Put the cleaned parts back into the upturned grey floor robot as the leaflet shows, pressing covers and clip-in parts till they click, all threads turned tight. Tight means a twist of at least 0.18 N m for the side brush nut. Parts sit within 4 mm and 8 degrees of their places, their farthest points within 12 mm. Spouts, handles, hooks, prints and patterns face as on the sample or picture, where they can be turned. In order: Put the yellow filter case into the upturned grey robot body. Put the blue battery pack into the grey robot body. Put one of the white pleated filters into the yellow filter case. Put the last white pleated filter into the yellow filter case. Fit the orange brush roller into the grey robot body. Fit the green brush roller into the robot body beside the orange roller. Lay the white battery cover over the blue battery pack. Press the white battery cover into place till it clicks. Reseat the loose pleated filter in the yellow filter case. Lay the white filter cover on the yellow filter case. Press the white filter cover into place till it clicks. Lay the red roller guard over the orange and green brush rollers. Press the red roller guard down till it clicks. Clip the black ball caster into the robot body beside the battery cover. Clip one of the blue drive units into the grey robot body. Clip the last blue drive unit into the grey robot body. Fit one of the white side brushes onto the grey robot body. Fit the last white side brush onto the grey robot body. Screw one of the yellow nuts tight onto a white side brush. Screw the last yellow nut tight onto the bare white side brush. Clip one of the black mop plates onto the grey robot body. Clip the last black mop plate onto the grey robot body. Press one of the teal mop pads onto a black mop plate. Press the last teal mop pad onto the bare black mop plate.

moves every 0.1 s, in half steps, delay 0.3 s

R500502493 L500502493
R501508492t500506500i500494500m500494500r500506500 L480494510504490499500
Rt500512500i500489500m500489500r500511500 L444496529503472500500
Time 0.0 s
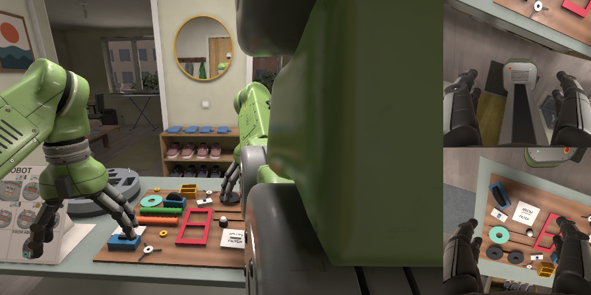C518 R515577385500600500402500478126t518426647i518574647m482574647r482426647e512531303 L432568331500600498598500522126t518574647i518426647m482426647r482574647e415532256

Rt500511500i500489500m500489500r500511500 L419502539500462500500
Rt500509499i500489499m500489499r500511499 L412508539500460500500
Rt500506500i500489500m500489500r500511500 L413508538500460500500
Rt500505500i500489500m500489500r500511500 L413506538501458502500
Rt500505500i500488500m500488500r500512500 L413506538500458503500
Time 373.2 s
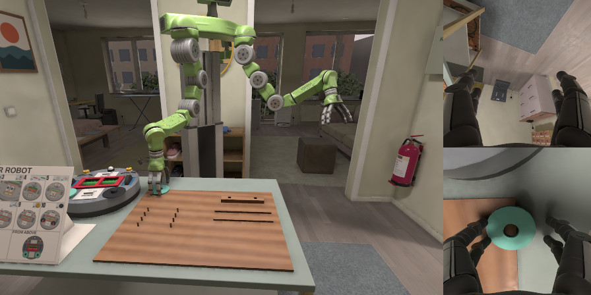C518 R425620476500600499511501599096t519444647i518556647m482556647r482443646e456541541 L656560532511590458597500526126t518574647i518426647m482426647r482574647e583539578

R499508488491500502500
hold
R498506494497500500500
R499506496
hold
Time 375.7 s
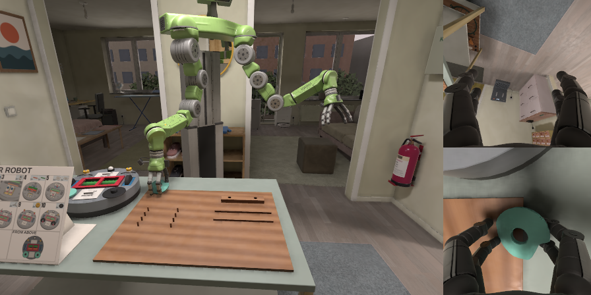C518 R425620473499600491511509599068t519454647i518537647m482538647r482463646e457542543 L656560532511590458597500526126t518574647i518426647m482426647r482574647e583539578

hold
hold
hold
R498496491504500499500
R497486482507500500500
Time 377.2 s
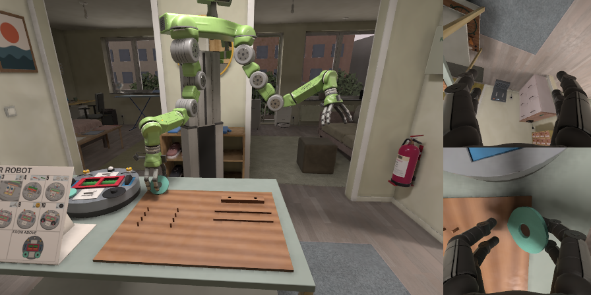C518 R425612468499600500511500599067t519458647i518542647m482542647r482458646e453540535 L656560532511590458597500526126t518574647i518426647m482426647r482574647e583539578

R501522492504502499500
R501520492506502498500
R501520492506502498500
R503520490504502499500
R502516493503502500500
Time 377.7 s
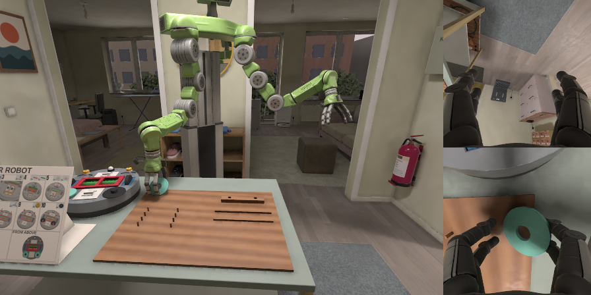C518 R425616466500600505513495599067t519458647i518542647m482542647r482458646e452541530 L656560532511590458597500526126t518574647i518426647m482426647r482574647e583539578

hold
hold
hold
R508504491500508500500
R519506488500516500500
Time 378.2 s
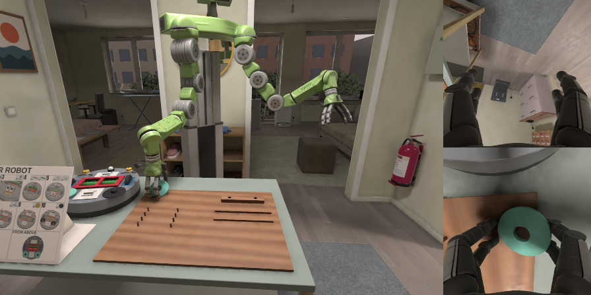C518 R426619465501600509514491599067t519458647i518542647m482542647r482458646e451541527 L656560532511590458597500526126t518574647i518426647m482426647r482574647e583539578

R523506488500520500500
R525506486502522499500
R524504485502522499500
R522506486500522500500
R525506486500522500500
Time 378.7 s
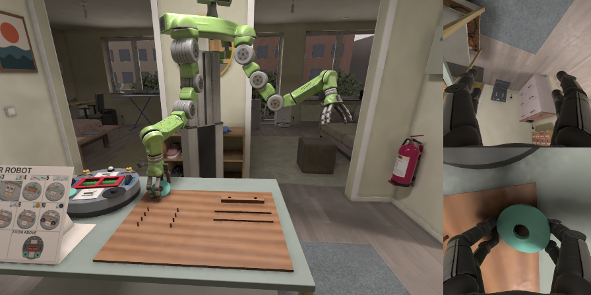C518 R429619464502600508524492597067t519458647i518542647m482542647r482458646e451541527 L656560532511590458597500526126t518574647i518426647m482426647r482574647e583539578

R525506486500522500500
R525506486500522500500
R525506486499522498500
R525504486499520498500
R524504485502520499500
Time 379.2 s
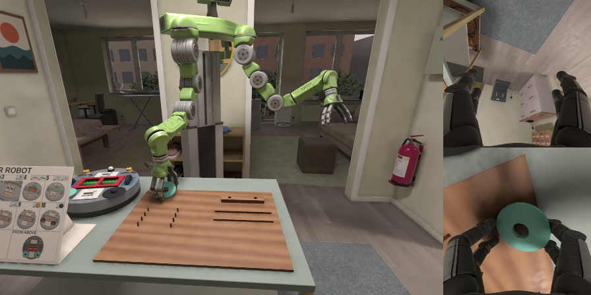C518 R436619461503600508544491590067t519458647i518542647m482542647r482458646e452542526 L656560532511590458597500526126t518574647i518426647m482426647r482574647e583539578

R524506485502522499500
R525506484500522500500
R525506484500522500500
R525506484500522500500
R525506484500522500500
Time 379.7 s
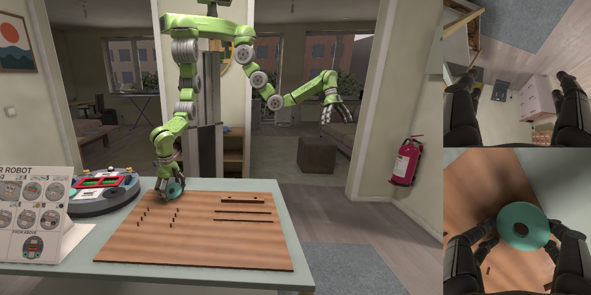C518 R443619458505600507561491579067t519458647i518542647m482542647r482458646e453543525 L656560532511590458597500526126t518574647i518426647m482426647r482574647e583539578

R527506482499520498500
R526504481499520498500
R526504481502522499500
R526506481502522499500
R527506480500522500500
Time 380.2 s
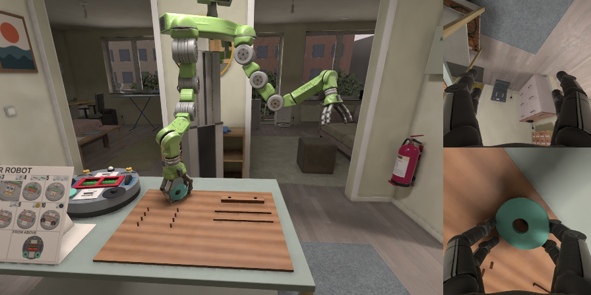C518 R451619455506600505576492565067t519458647i518542647m482542647r482458646e453543523 L656560532511590458597500526126t518574647i518426647m482426647r482574647e583539578

R527506480500522500500
R529506478499522498500
R528506477499520498500
R526506478500520500500
R526504478500522500500
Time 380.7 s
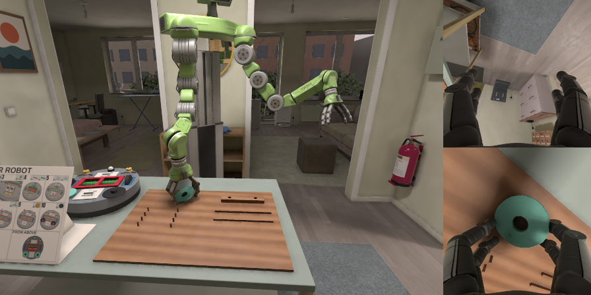C518 R458619450507600504588491547067t519458647i518542647m482542647r482458646e455544520 L656560532511590458597500526126t518574647i518426647m482426647r482574647e583540578

R526504478502522499500
R523506478502522499500
R520506477500520500500
R519506476500520500500
R518504471499520498500
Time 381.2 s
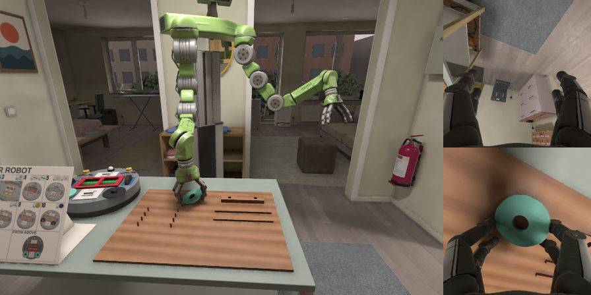C518 R465619445508600503595491529067t519458647i518542647m482542647r482458646e456544516 L656560532511590458597500526126t518574647i518426647m482426647r482574647e583540578

R516504461499520498500
R514506452500520500500
R512506446500518500500
R509506448500518500500
R508506451500518500500
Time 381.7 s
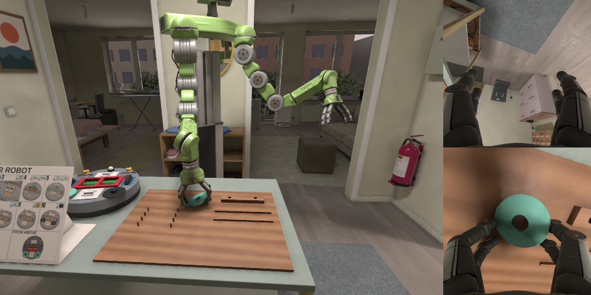C518 R471619439509600501599491509067t519458647i518542647m482542647r482458646e458543510 L656560532511590458597500526126t518574647i518426647m482426647r482574647e583540578

R513506458500518500500
R522506463500512500500
R533506470500506500500
R540506477
R544508485
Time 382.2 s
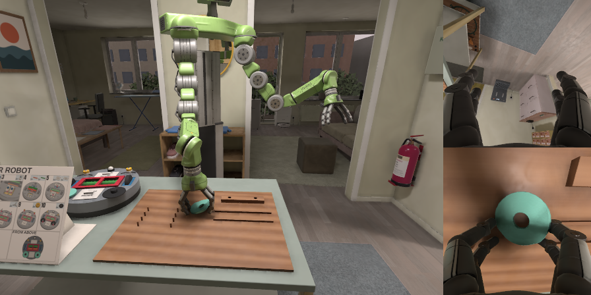C518 R474619426509600500599491492068t519458647i518542647m482542647r482458646e460539498 L656560532511590458597500526126t518574647i518426647m482426647r482574647e583540578

R544508489
R543506490499500498500
R536506491
R525508494
R520508493
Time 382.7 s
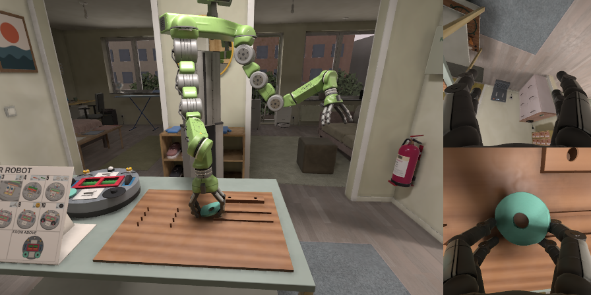C518 R484619422508600500599492489068t519458647i518542647m482542647r482458646e464536492 L656560532511590458597500526126t518574647i518426647m482426647r482574647e583540578

R520508490
R521508492
R522510493t500507500
R524510492t500511500
R524510492t500514500
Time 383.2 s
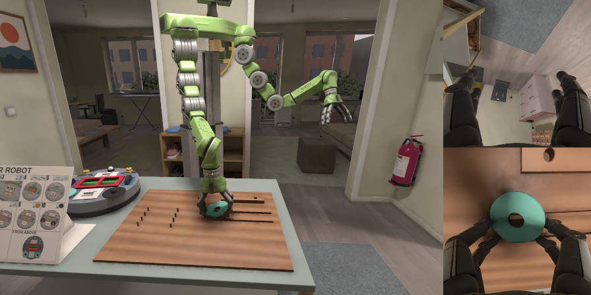C518 R491619421509600499599491489073t519453647i518542647m482542647r482458646e467535490 L656560532511590458597500526126t518574647i518426647m482426647r482574647e583540578

R520512493
Rt500517499
Rt500519499
Rt500521499
Rt500522499
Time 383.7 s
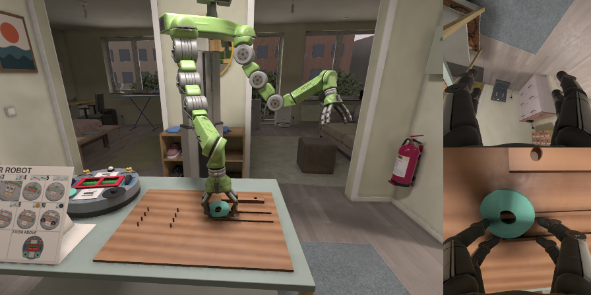C518 R495618421508600499599492490078t518447646i518542647m482542647r482458646e469534488 L656560532511590458597500526126t518574647i518426647m482426647r482574647e583539578

R509512496t500523499
Rt500525499
Rt500526498
Rt500528498
Rt500529497
Rt500529497
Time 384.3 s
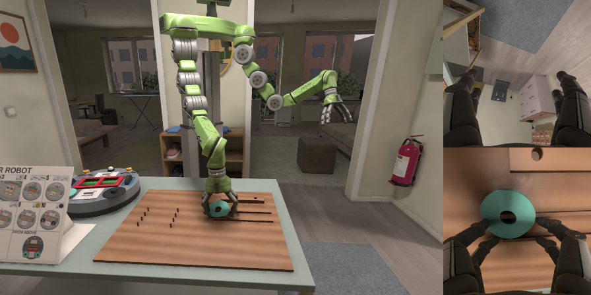C518 R495618421507600499599493490077t518449646i518542647m482542647r482458646e470534488 L656560532511590458597500526126t518574647i518426647m482426647r482574647e583539578

Rt500529496
Rt500528496
R511506494t500521498i500506500m500506500r500494500
R511492494t501513500i500512500m500511500r500489500
R507478500500502497500t501504500i500514499m500513500r500487500
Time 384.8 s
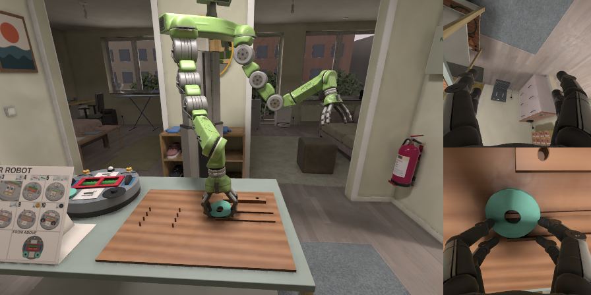C518 R495618421507600499599493490070t518456647i518542647m482542647r482458646e470534488 L656560532511590458597500526126t518574647i518426647m482426647r482574647e583539578

R500476513500502503500t501498501
R492484526500502507500t500493501i500503500m500505500r500495500
R487490530502502509500t500483500
R488496524503500508500t499483499i500498501
R493502510
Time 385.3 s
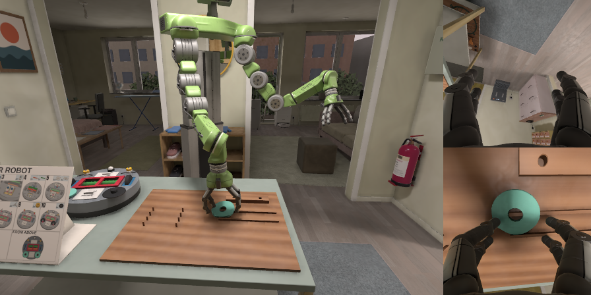C518 R496614423507600499599493490077t519464647i518557646m482554647r482446647e469535492 L656560532511590458597500526126t518574647i518426647m482426647r482574647e583540578

R499506498501500502500i500499500
hold
Rt500499500
hold
Rt500502500i500499500m500499500r500501500
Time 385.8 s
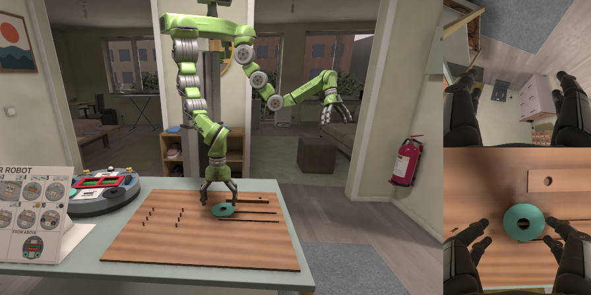C518 R493611429502600500599498489096t518445647i518557647m482555647r482444647e468537498 L656560532511590458597500526126t518574647i518426647m482426647r482574647e583540578

R502510496501500494500t500508500i500493500m500493500r500507500
R504518495499500488500t500506500i500498500m500499500r500501500
R504522495498498484500t500507500i500488500m500489500r500512500
R504520495498498484500t500499500i500497500m500497500r500503500
R502520493500500490500t500499500i500495500m500496500r500505500
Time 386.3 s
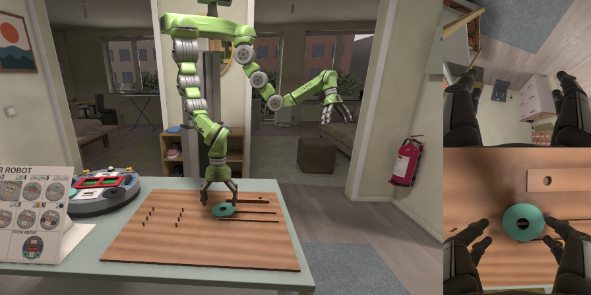C518 R493612429503600500599497489091t518447647i518554647m482554647r482446647e468537498 L656560532511590458597500526126t518574647i518426647m482426647r482574647e583540578

R504524495499500496500t501500500i500498500m500497500r500502500
R502524496t500503500
R499522496t500504500m500498500
R501516494t500506500i500490500m500491500r500510500
Rt500499500i500499500m500499500r500501500
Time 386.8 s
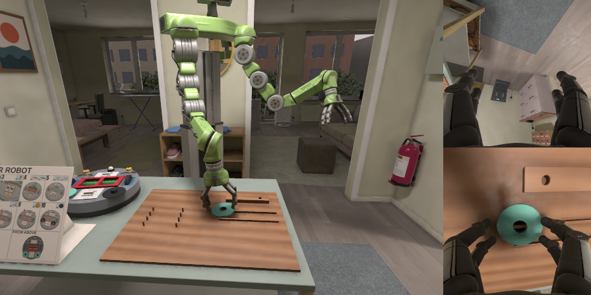C518 R495616428513599499599487489080t518451647i518547647m482547647r482453647e466539499 L656560532511590458597500526126t518574647i518426647m482426647r482574647e583540578

Rt500501500m500501500r500499500
Rm500504500r500496500
Rt500501500
hold
R501508494501500502500
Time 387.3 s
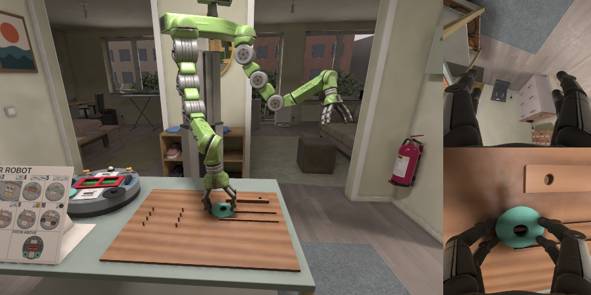C518 R495618428514599498599486490073t518454647i518543647m482543647r482457647e466539498 L656560532511590458597500526126t518574647i518426647m482426647r482574647e583540578

R501508494501500504500
R501508494
R501508494501500502500
Rm500499500
hold
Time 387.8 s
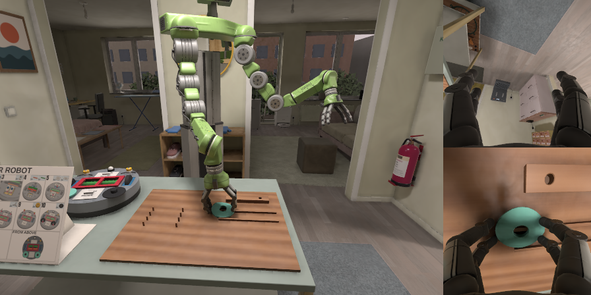C518 R495618428512599498599488489073t518455647i518544647m482545647r482455647e466539498 L656560532511590458597500526126t518574647i518426647m482426647r482574647e583540578

Ri500501500
R506508495
R512508493
R518506491
R520506493
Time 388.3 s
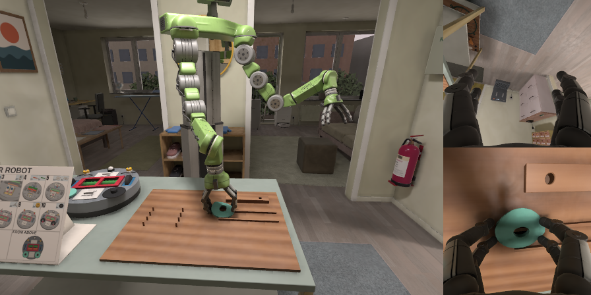C518 R495618428512599499599488489073t518455647i518545647m482545647r482455647e467539498 L656560532511590458597500526126t518574647i518426647m482426647r482574647e583540578

R512506493
hold
hold
hold
hold
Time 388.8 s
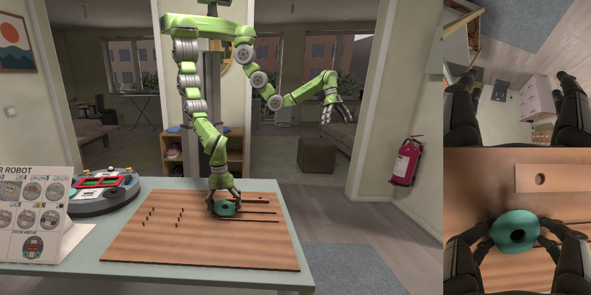C518 R499619428511599499599489489074t518455647i518545647m482544647r482455647e468538496 L656560532511590458597500526126t518574647i518426647m482426647r482574647e583540578

hold
R502506493
hold
hold
hold
